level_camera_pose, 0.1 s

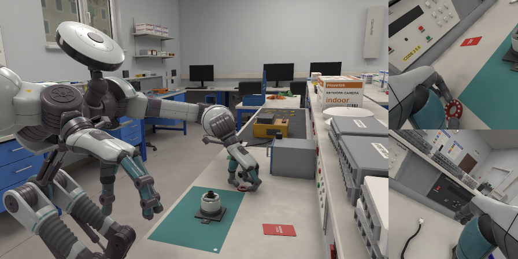R -134 265 507, 21 95 -24, 77 -31 -56, 119, tips 21 -14 152, 30 130 154, 6 130 154. L 172 459 993, 0 100 -1, -73 1 69, 20, tips 24 -29 133, 26 -86 135, 9 -54 89. Base. Camera 458, -1 22 97, 100 2 0
R467566377521595476577469444119t500500500i500500500m500500500 L543615498500600499427501569020t500500500i500500500m500500500 B500500500

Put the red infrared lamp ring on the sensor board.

L543615498500600499427501569005t500498499i501504499m500500497
